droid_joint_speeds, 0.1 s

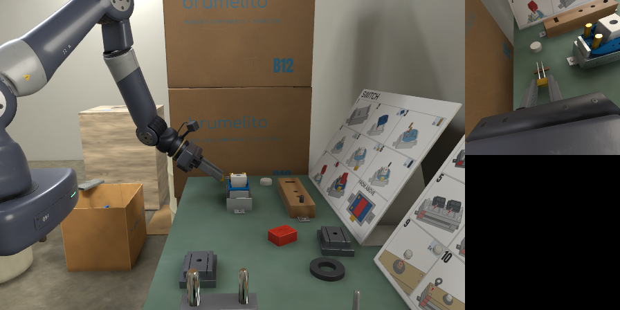R joints -52 60 96 -107 44 -28, 492 317 33, 81 -3 -58, -4 -100 0, 23. Torso joints 502. Base. Camera 495 -627 329, 4 97 -25, 100 -4 -1

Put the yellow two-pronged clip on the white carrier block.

[-0.03, -0.24, 0.29, 0.02, 0.08, -0.03, 1.00, 0.000, 0.000, 0.000, 0.00]
